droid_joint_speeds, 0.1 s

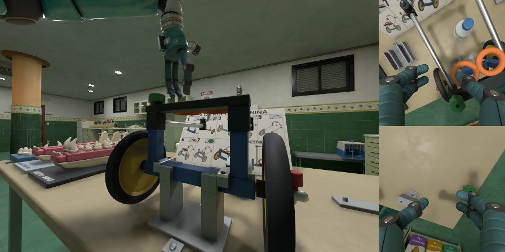R joints 92 104 -76 114 -73 86 -77, 379 -407 1016, -2 2 -100, 30 -95 -3, 47, tips 0 -32 145, 12 33 146, -12 32 146. L joints 121 65 -74 89 -71 97 -76, 505 175 1187, 17 -7 -98, -63 -77 -5, 46, tips 0 32 146, 12 -31 147, -12 -31 146. Torso joints 465. Base. Head 21 -1. Camera 191 32 1088, 94 35 1, 35 -94 0

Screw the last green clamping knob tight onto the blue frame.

[-0.33, 0.02, -0.17, -0.36, -0.14, -0.36, -0.02, 0.51, 0.000, 0.000, 0.000, 0.000, 0.000, 0.000, 0.000, 0.000, 0.000, 0.00, 0.01, 0.00, 0.00, 0.00, 0.00, 0.00, 0.63, 0.000, 0.000, 0.000, 0.000, 0.000, 0.000, 0.000, 0.000, 0.000, 0.000, 0.000, 0.000, 0.00, 0.00, 0.00]
